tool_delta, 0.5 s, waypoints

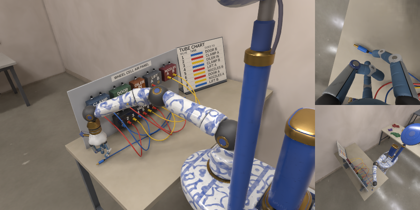R -355 767 834, -1 100 0, 75 1 66, 31, tips 0 28 103, 18 11 147, -18 10 146. Base. Camera 814, -5 51 86, 100 9 0

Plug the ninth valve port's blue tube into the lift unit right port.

R499503532500500501499i500499500m500500500 B500500500
